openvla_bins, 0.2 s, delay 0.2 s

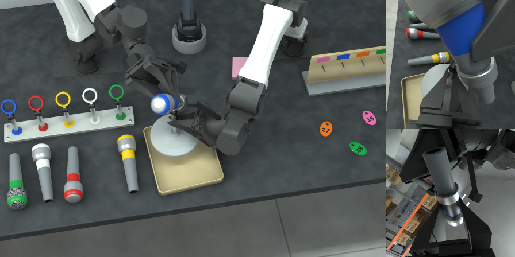R -48 -61 1496, 38 82 -43, 72 -55 -43, 32. L -49 -20 1565, -82 12 56, 21 -85 49, 12. Camera 1438, -2 -56 -83

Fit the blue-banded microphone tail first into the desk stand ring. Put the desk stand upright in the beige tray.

125 126 129 128 128 128 160 128 128 128 128 128 128 5
